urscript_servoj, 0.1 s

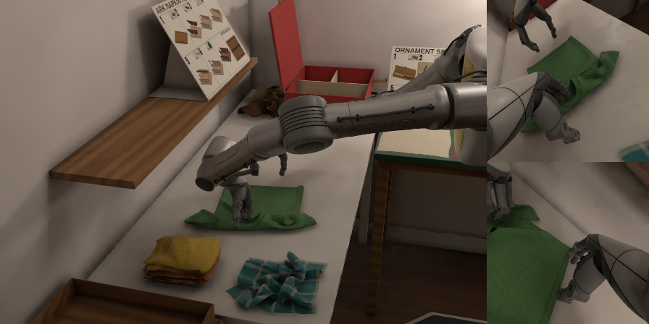R joints 39 28 -51 104 16 -80 58, 663 -88 71, 3 0 -100, 99 11 3, 66, tips 12 10 134, 25 92 135, 6 92 135, -11 92 132. L joints 82 42 -115 61 -36 48 104, 668 176 54, -10 25 -96, -7 96 26, 75, tips 11 -6 134, 25 -96 135, 7 -97 135, -11 -97 132. Torso joints 739. Base. Camera 240 1415 888, 29 -85 -45, -95 -30 -4
servoj([0.6746, 0.4974, -0.8884, 1.8106, 0.2779, -1.4002, 1.0073]) # right
rq_move(93) # right
set_thumb([0.012, 0.010, 0.134]) # right
set_index([0.025, 0.092, 0.135]) # right
set_middle([0.006, 0.092, 0.135]) # right
set_ring([-0.011, 0.092, 0.132]) # right
servoj([1.4286, 0.7400, -2.0043, 1.0670, -0.6324, 0.8403, 1.8165]) # left
rq_move(72) # left
set_thumb([0.011, -0.006, 0.134]) # left
set_index([0.025, -0.096, 0.135]) # left
set_middle([0.007, -0.097, 0.135]) # left
set_ring([-0.011, -0.097, 0.132]) # left
set_torso([0.739])
set_base([0.000, 0.000, 0.0000])

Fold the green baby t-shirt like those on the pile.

servoj([0.6894, 0.4601, -0.9023, 1.7261, 0.2603, -1.3495, 1.0051]) # right
set_ring([-0.011, 0.093, 0.132]) # right
servoj([1.4290, 0.7322, -2.0055, 1.0713, -0.6352, 0.8315, 1.8266]) # left
set_thumb([0.011, -0.005, 0.134]) # left
set_middle([0.006, -0.096, 0.135]) # left
set_ring([-0.011, -0.098, 0.132]) # left
set_base([0.000, 0.000, 0.0002])
